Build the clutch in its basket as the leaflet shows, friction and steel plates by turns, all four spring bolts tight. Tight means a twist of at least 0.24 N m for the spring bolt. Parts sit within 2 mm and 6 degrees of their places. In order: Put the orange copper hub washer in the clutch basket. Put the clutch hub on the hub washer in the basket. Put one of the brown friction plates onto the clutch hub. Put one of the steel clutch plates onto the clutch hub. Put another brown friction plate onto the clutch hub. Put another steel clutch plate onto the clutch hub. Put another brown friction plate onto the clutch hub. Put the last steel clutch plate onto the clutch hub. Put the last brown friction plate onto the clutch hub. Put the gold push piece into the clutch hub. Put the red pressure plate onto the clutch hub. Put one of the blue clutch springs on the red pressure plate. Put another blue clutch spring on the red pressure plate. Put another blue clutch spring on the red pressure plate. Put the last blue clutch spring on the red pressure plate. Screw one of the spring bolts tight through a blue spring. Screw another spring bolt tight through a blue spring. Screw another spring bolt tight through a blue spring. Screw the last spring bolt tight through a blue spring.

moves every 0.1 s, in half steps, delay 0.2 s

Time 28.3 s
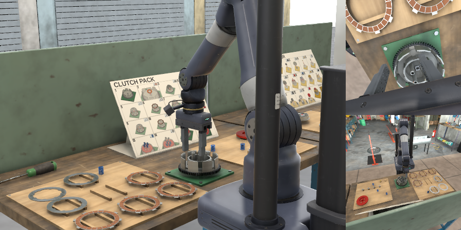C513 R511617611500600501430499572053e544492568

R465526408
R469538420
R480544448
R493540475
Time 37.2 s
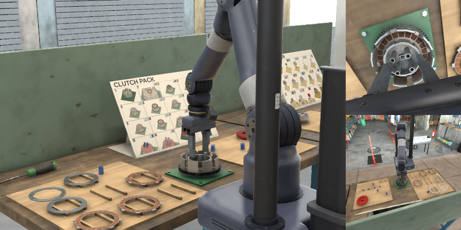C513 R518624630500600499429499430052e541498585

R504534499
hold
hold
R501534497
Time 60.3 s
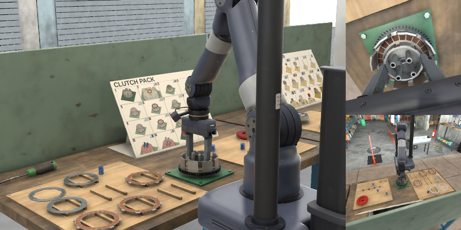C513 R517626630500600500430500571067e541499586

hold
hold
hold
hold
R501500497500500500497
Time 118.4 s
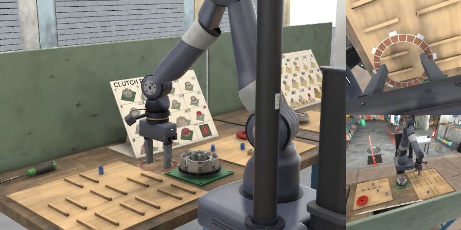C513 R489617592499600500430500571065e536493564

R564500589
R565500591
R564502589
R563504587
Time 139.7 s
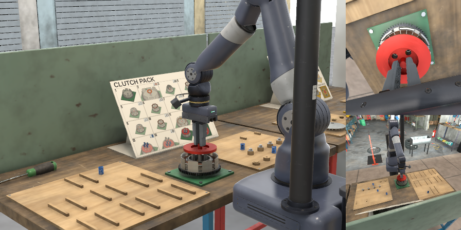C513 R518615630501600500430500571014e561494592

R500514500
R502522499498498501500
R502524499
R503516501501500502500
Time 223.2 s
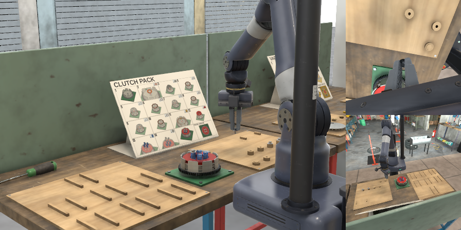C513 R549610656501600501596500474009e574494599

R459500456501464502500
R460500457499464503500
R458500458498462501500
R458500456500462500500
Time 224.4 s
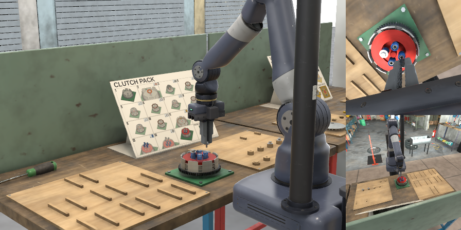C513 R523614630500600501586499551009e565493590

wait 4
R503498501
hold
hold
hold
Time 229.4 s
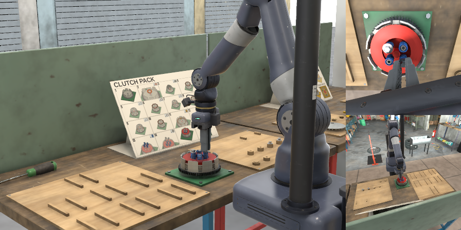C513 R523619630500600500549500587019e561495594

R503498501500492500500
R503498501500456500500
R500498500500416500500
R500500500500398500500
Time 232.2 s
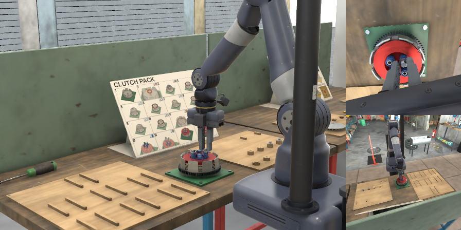C513 R523619630500600500593500464016e561495594

R502498499500478500500
hold
R501500502500500500484
hold
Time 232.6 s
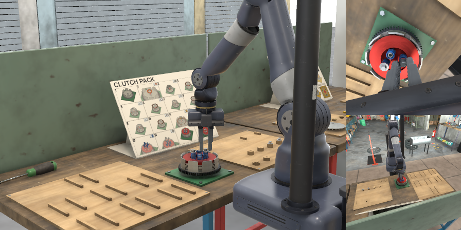C513 R523619630500600500600500501016e561494593

R502500499
hold
hold
hold
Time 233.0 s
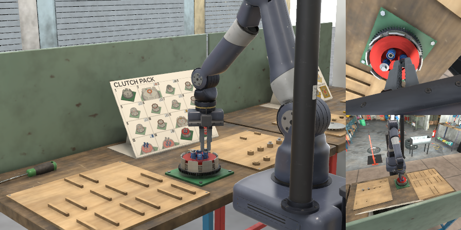C513 R523619630500600500600500501009e561495594

R502500499500544500500
R502500499500590500500
R502500499500606500500
R502500499500606500500
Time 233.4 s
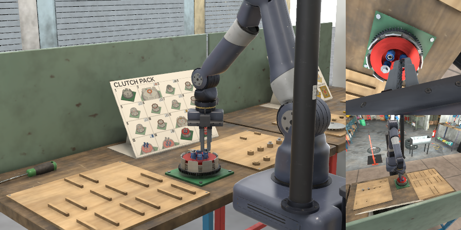C513 R523619630500600501598500479009e561494594

R502500499500608500500
R502500499500608500500
R500500500500608500500
R500500500500606500500
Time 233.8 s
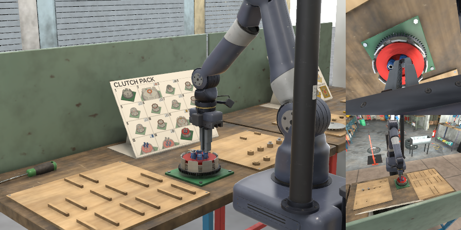C513 R523619630500600501553501415009e561494593

R500500500500606500500
R500500500501606502500
R500500500501606502500
R501500502500606500500
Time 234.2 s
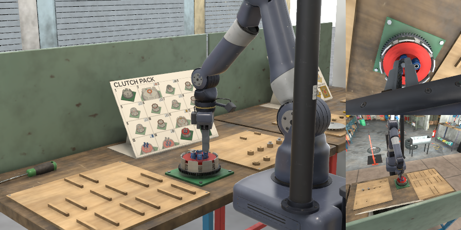C513 R523619630500600501466501406009e561494593

R501500502500608500500
R501500502501606502500
R503500501501608502500
R503500501500606500500
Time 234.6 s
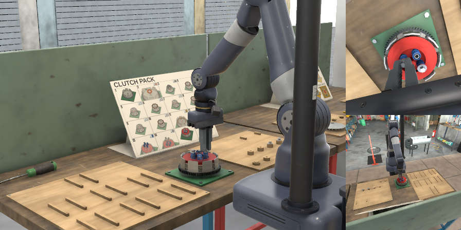C513 R523619630500600501413500450009e561495594

R503500501500608500500
R502500499500606500500
R502500499500606500500
R503500501500606500500
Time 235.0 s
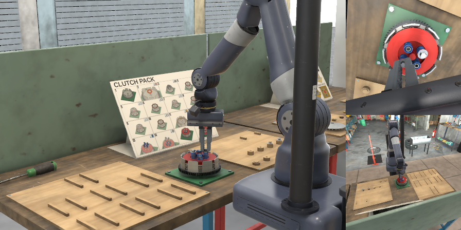C513 R523619630500600501407500537009e561495594

R503500501500608500500
R503500501500608500500
R503500501500606500500
R503500501500608500500
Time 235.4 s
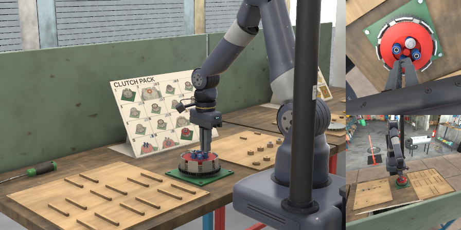C513 R523619630500600500452500588009e561495594

R502500499500608500500
R502500499500600500500
R502500499500564500500
R502500499500528500510
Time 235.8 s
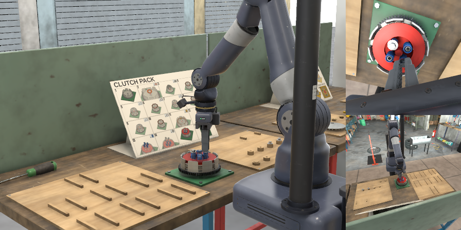C513 R523619630500600500530500595009e561495594

R502500499500508500507
hold
hold
R503498501500492500500
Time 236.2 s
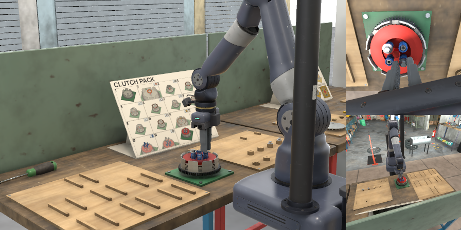C513 R523619630500600500549500587016e561495594

R503498501500456500500
R502498499500416500500
R500500500500396500500
R500500500500392500500
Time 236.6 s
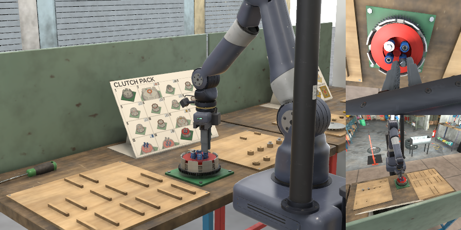C513 R523619630500600500528500596016e561495594

R502500499500392500500
R502498499500392500500
R502498499501394502500
R501500502500394500500
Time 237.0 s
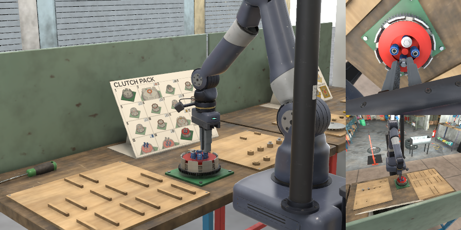C513 R523619630500600501442500581016e561495594

R503500501500394500500
R502500499500394500500
R502498499500392500500
R500498500500392500500
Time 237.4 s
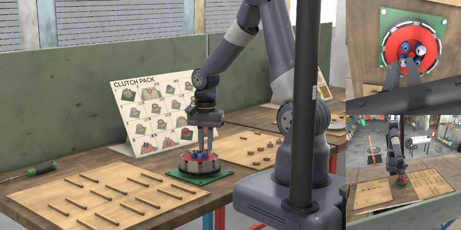C513 R523619630500600501403500525016e561495594

R500500500500394500500
R502500499500392500500
R502500499500392500500
R503498501500392500500
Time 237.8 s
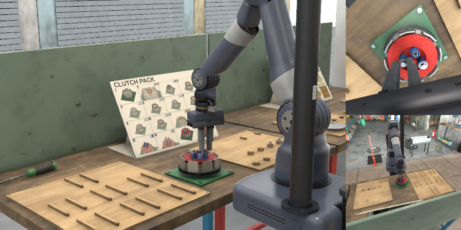C513 R523619630500600501415500448016e561495594

R503498501500392500500
R502500499500394500500
R500500500500394500500
R500500500502392499500
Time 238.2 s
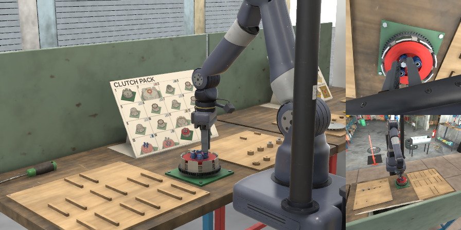C513 R523619630499600500479500402016e561494594

R502500499502392499500
R502498499500394500500
R503498501500394500500
R503500501500392500500
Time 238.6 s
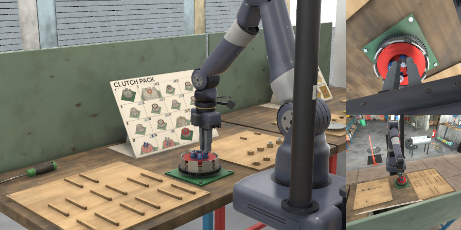C513 R523620630500600501557501418016e561495594

R502500499500392500500
R500498500500400500500
R500498500500438500500
hold
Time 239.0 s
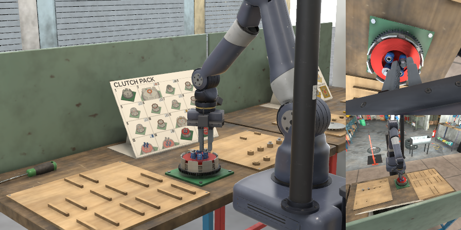C513 R523619630500600501600500491016e561495594

R502500499500496500500
R502500499500500500484
hold
hold
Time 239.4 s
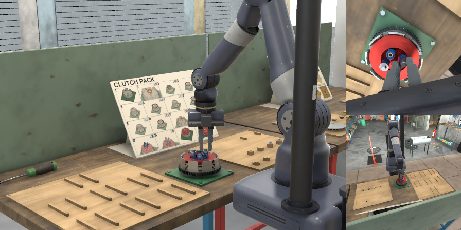C513 R523619630500600501600500502016e561495594

hold
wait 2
R503500501500544500500
R503500501500590500500
R502500499500606500500
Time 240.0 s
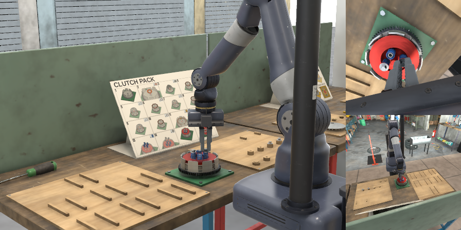C513 R523619630500600501600500501009e561495594

R502500499500606500500
R502500499500606500500
R503500501500606500500
R503500501500608500500
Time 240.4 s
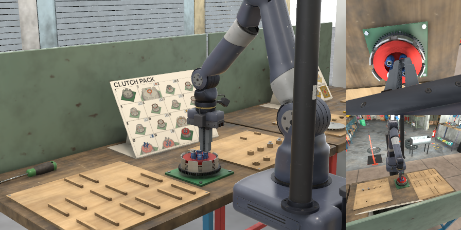C513 R523619630500600501576500435009e561495594

R502500499500608500500
R502500499500606500500
R502500499500606500500
R502500499500606500500
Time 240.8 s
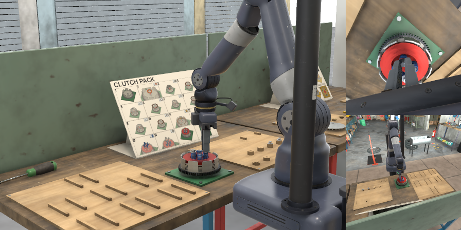C513 R523619630500600501506501400009e561495594

R502500499500606500500
R502500499500606500500
R502500499500608500500
R502500499500606500500
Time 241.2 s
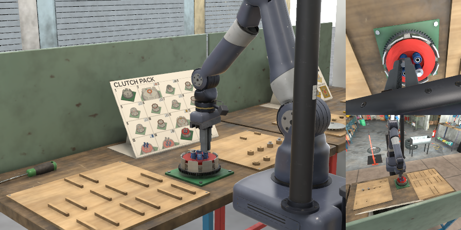C513 R523619630500600501433501426009e561495594

R502500499500606500500
R502500499500606500500
R502500499500606500500
R502500499501608502500
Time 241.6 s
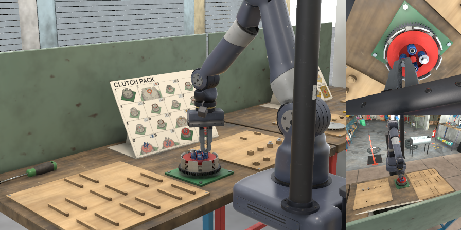C513 R523620630500600501400500507009e561495594

R502500499501608502500
R502500499500608500500
R502500499500606500500
R502500499500606500500
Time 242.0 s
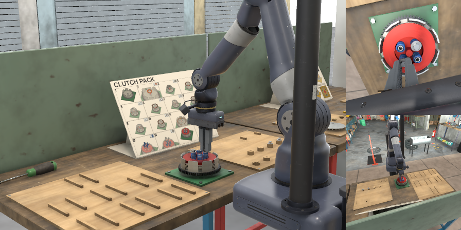C513 R523620630500600501428499570009e561495594

R502500499500606500500
R502500499500606500500
R502500499500600500500
R502500499500566500500
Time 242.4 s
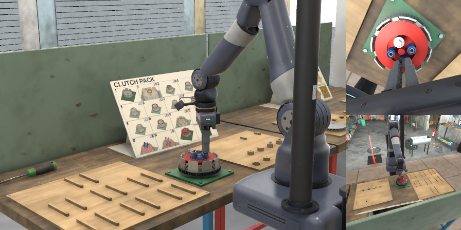C513 R523620630500600501510499600009e561495594

R500500500500528500510
R501500502500508500507
hold
R502498499
